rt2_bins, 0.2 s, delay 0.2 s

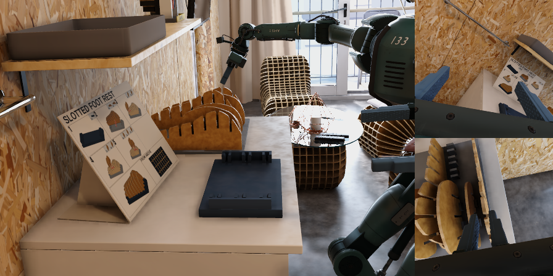R 478 -697 168, 47 -8 -88, -16 -99 0, 18. L 354 509 297, 97 -23 -7, -19 -92 35, 110. Base. Camera 646 1229 546, -4 -95 -30, -100 6 -5

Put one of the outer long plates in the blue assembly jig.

0 135 127 119 128 127 127 214 128 128 128 128 128 128 0 128 128 128
